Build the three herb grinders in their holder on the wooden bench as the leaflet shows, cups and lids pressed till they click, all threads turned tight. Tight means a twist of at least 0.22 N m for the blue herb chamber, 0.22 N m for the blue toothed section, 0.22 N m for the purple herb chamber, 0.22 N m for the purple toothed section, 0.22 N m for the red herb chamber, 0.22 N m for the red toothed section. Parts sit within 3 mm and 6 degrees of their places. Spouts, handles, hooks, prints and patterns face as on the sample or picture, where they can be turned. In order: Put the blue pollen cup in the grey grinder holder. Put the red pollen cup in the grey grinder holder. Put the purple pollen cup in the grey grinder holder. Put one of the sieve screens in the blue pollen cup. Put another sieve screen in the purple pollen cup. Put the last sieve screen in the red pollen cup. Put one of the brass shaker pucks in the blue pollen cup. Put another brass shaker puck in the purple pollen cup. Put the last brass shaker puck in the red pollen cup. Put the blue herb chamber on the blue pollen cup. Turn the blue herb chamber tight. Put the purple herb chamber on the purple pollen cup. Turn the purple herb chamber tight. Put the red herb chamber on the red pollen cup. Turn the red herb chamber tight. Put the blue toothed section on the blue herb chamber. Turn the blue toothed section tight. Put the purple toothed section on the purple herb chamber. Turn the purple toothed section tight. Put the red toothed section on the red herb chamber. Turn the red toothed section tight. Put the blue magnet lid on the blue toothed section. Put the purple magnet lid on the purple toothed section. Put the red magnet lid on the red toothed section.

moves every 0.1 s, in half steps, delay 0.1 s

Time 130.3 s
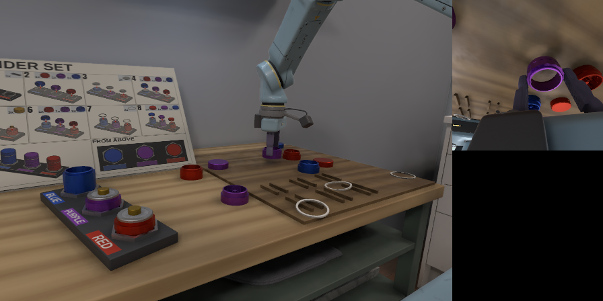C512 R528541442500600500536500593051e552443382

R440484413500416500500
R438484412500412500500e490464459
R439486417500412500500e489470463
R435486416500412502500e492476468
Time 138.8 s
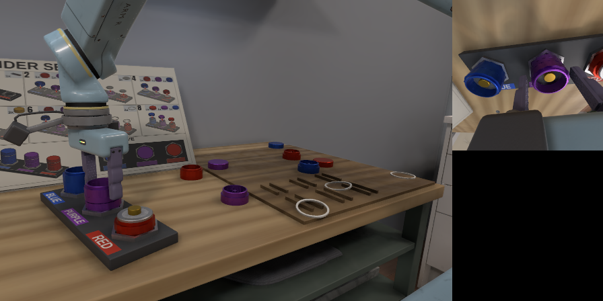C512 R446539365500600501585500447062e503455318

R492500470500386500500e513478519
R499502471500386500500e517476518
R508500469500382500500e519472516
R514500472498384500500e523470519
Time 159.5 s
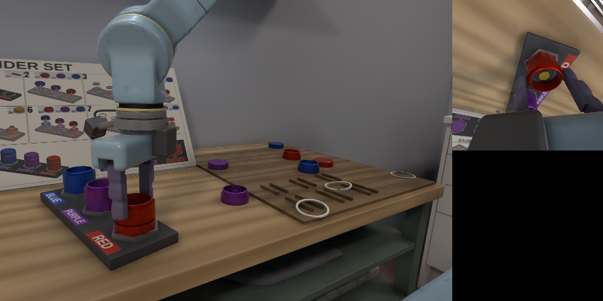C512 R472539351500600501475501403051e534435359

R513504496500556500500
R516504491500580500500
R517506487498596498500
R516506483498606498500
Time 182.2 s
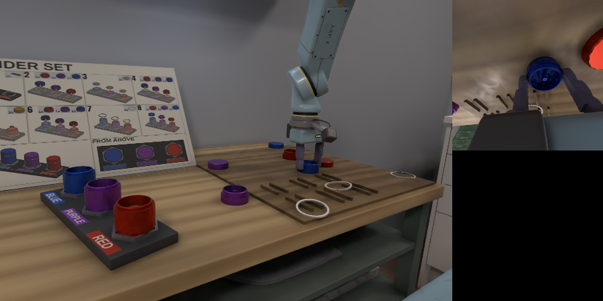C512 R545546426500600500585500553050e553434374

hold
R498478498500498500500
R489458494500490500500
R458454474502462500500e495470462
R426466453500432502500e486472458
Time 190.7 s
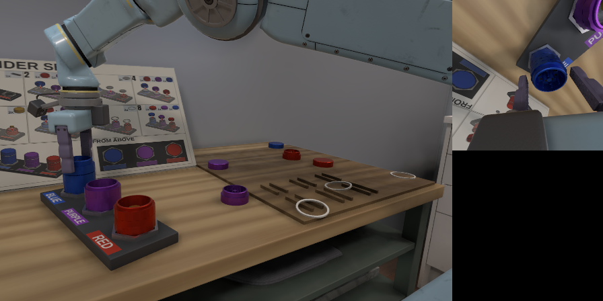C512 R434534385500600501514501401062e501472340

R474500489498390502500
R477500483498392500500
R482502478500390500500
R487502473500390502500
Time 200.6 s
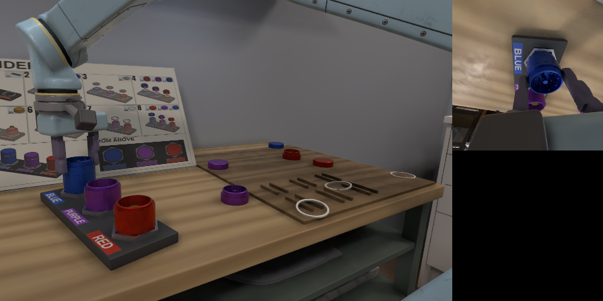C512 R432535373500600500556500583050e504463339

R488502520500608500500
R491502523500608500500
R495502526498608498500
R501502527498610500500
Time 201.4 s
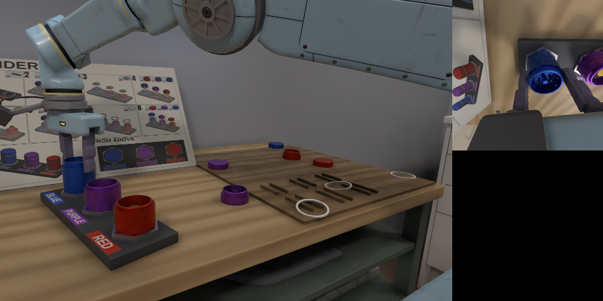C512 R430535381500600500581501441050e500476341

R510502510498556498500e499504494
R509502508500546498500
R507502505500540500500
R507502505498538500500
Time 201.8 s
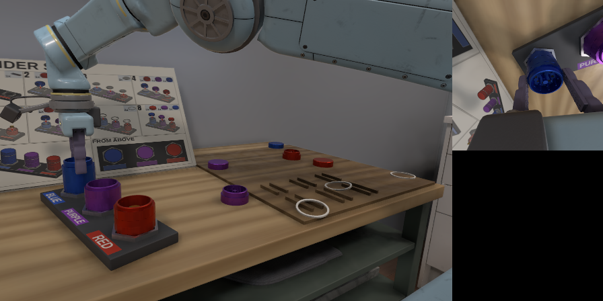C512 R432535383500600500551501414050e500475340

R507502503498538498500
R509502504498540500500
R509502504498540500500
R510502502498540500500
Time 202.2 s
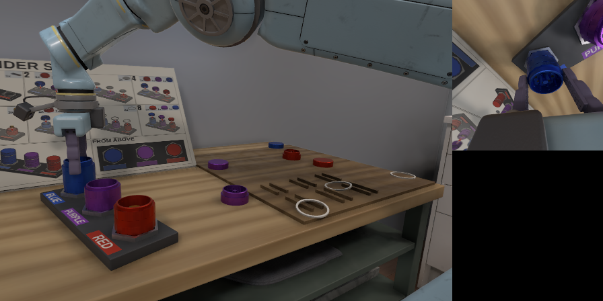C512 R434535384500600501523501403050e500474338

R510502502498540500500
R510502502498540500500
R510502500498540500500
R508502500498540500500
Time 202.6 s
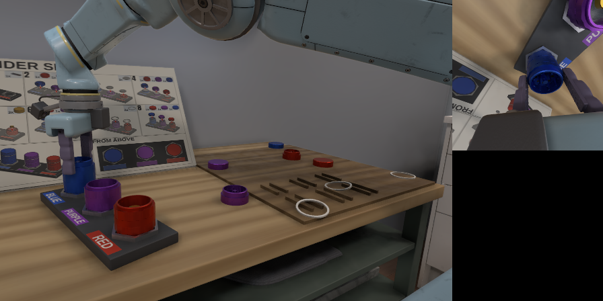C512 R436535384500600501494501400050e499472336

R508502500498540500500
R509502498498538500500
R506502499498530500500
R504502499498522500500
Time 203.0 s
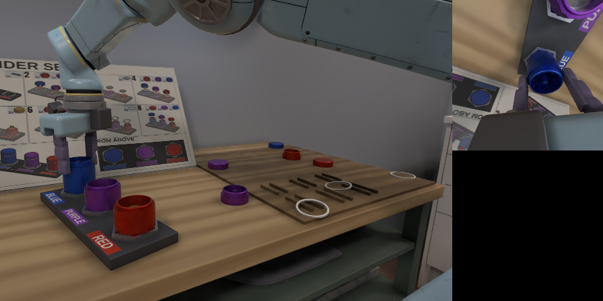C512 R437535383500600501467501406050e499471333

R504502499498516500500
R504502499498514500500
R502502498498514500500
R504502499498516500500
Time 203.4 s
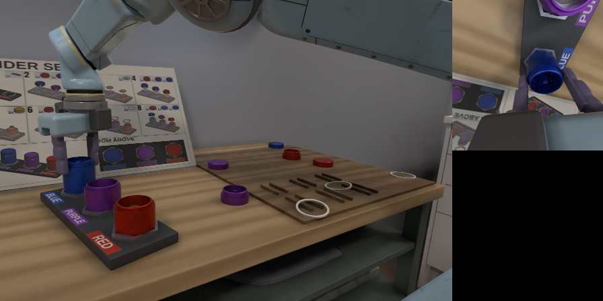C512 R438535383500600501457501410050e499471332

R504502499498516500500
R500500500500500500500
hold
hold
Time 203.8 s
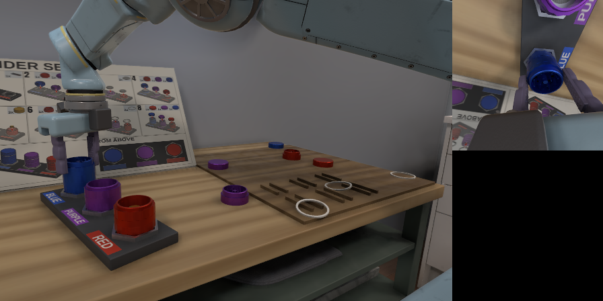C512 R438535383500600501455501411050e499471331

hold
hold
R502500502500500500510
R501500504500500500509
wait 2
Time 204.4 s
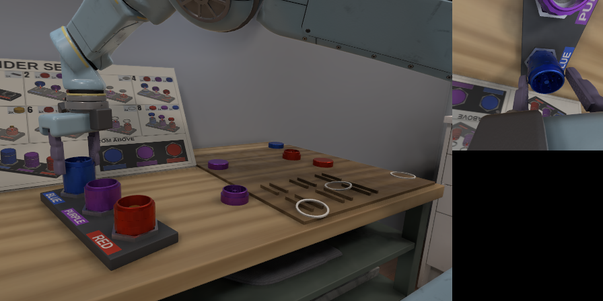C512 R438535384500600501455500411060e499471332

hold
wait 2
R502478500500498500500
R506460501500490500503
R517464505500458500500
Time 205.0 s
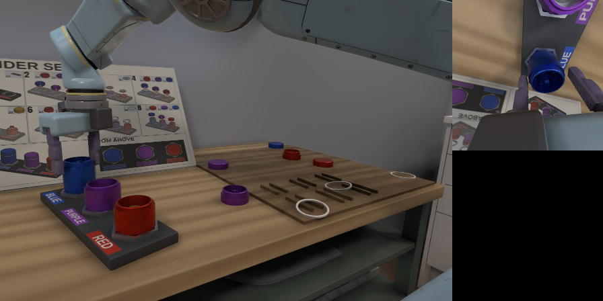C512 R438533384500600501455501411060e499470332

R529484510500424500500
R537498509500408500500
R538504503500404500500
R537510497500404498500
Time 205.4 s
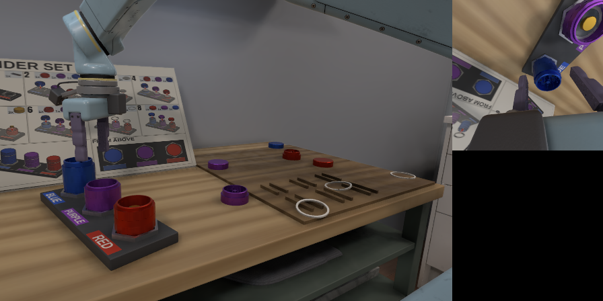C512 R444529385499600501501501400063e503461332

R540510495500404498500
R542510492500402500500
R543508488500404500500
R546508484500404498500
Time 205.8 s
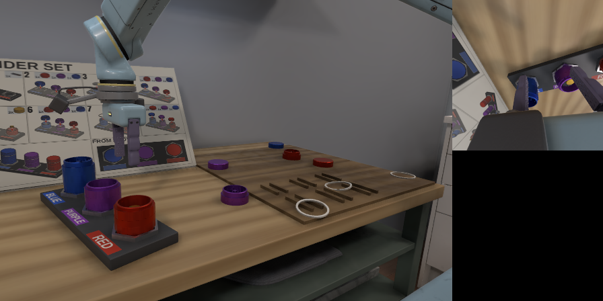C512 R453531385500600501568501426063e508451334

R550508483500404498500
R554508482500404500500
R559508481500404500500
R563508480500404498500
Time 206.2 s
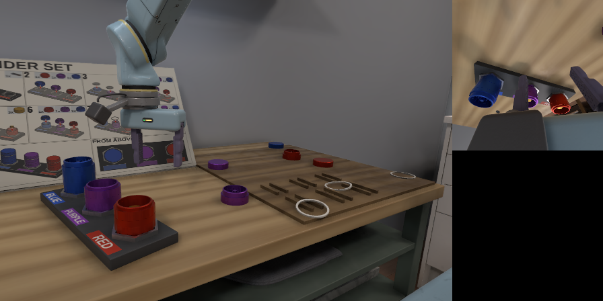C512 R464533381499600501599501490063e516440337

R567508480500404498500
R572508484500406500500
R576510486500406500500
R578510489500404500500
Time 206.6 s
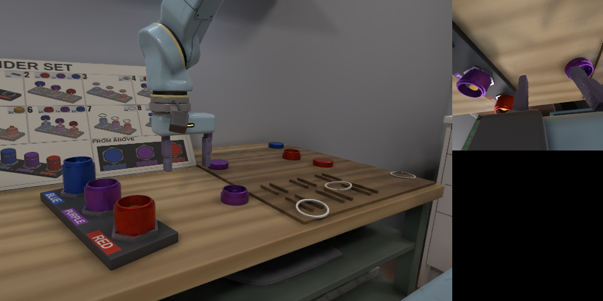C512 R478535378500600501581500558063e527430342

R579508491500404498500e552470528
R582508498500404500500e553474529
R580508499500408500500
R565506502500428500500
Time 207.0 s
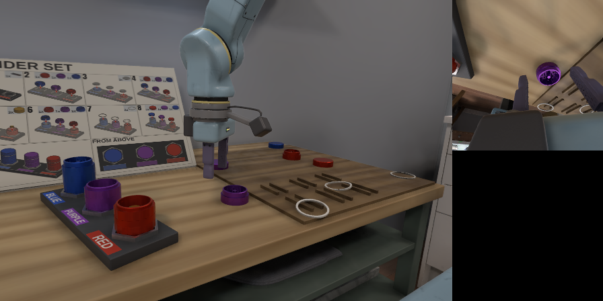C512 R496537376500600501522500598063e539424348

R546504503500448500500
R524504503500474500500
R506502499500492500500
hold
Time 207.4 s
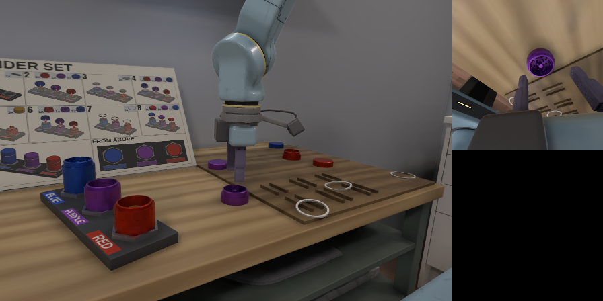C512 R506539377500600500482500598063e546421353

hold
R502512498
R503524494
R501534496
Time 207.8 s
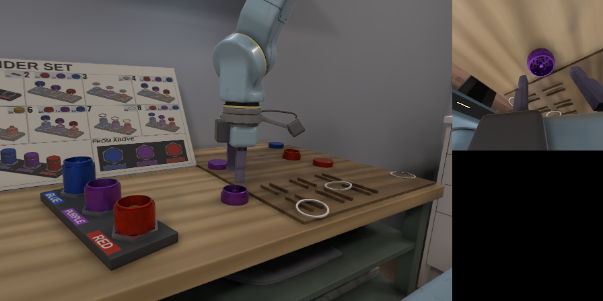C512 R506539377499600500481500598063e546422353

R500534498
R502528502
R502522502
hold
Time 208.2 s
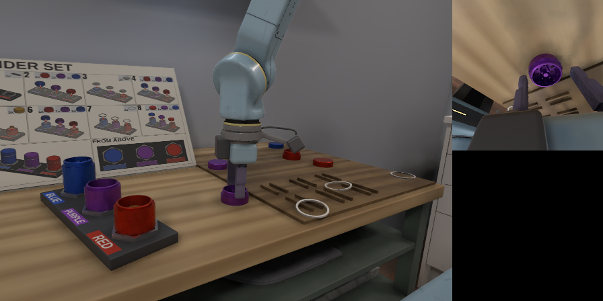C512 R506546376500600500481500598063e542425356

R500502500500500498460
R500500500500500498460
R498500502500500500460
R500500502500500500460
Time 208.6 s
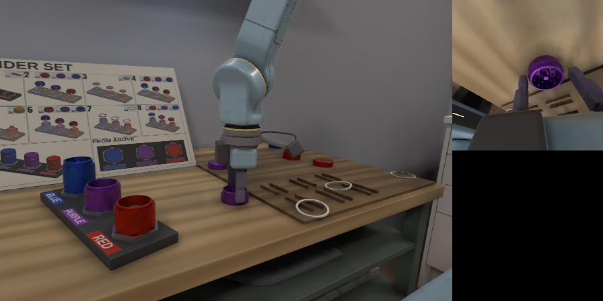C512 R506548376500600500481500598055e541426356

R500500500500500500490
R500500500500500500490
R500500500500500500490
hold
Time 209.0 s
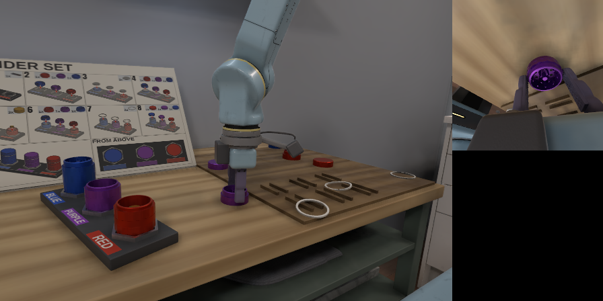C512 R506548377500600500481500598051e541427356

hold
hold
R494480497500490500500
R487460493500476500500
R470456488500446502500
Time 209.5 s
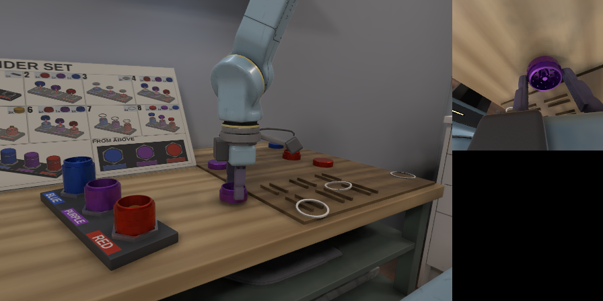C512 R505545376500600500476500597051e542426356

R452464485498416502500
R444470483500402500500
R442470485500400500500
R437472488500400502500
